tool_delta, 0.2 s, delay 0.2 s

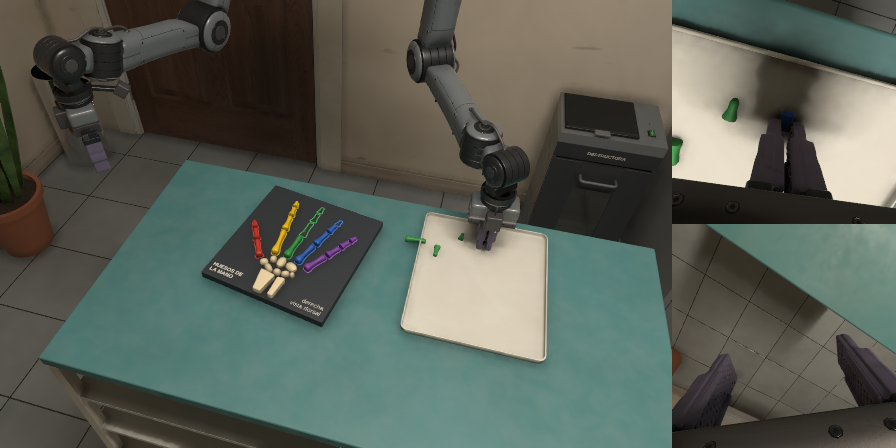R -494 706 897, 0 100 0, 46 0 -89, 94. L 324 874 799, 0 100 -1, 98 0 -20, 8. Base. Camera 892, 0 72 70, 100 0 0

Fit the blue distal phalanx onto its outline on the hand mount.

R500500500 L500500494500500500492
